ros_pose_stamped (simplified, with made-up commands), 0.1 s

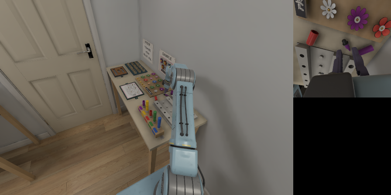R 649 -346 31, 12 6 -99, 48 -88 0, 23. Camera 15 147 663, 67 -34 -66, -45 -89 0
pose: {position: {x: 0.6488, y: -0.3461, z: 0.0313}, orientation: {x: -0.966, y: -0.248, z: -0.068, w: 0.016}}
gripper: {position: 0.0229}

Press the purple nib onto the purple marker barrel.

pose: {position: {x: 0.6480, y: -0.3460, z: 0.0283}, orientation: {x: -0.940, y: -0.335, z: -0.067, w: 0.022}}
